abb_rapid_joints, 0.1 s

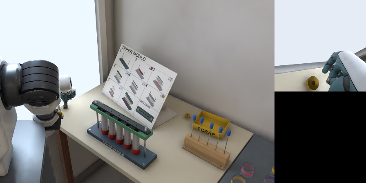R joints 31 -6 55 -9 -49 5, 614 -174 811, 0 0 -100, 100 -1 0, 26, tips 16 18 106, 16 76 108, 6 43 74, -10 41 66, -21 39 59. Torso joints 431. Base. Camera -649 -319 1729, 81 -15 -56, -17 -98 1
MoveAbsJ [30.9,-6.2,55.1,-8.7,-49.2,5.4], vmax, fine, tool0;
g_MoveTo 26.5;
Set_thumb [15.8,18.1,106.5];
Set_index [16.2,75.7,107.6];
Set_middle [6.2,43.5,74.0];
Set_ring [-9.6,40.5,65.6];
Set_little [-21.4,39.4,59.4];
Set_torso [430.6];
Set_base [0.0,0.0,0.0];

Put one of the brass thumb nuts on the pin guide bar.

MoveAbsJ [32.1,-6.4,52.0,-9.1,-47.0,5.5], vmax, fine, tool0;
Set_thumb [15.7,18.0,106.4];
Set_index [15.9,75.7,107.5];
Set_middle [6.2,43.9,74.3];
Set_ring [-9.6,40.6,65.8];
Set_little [-20.7,38.9,59.5];
Set_base [0.0,0.1,0.0];
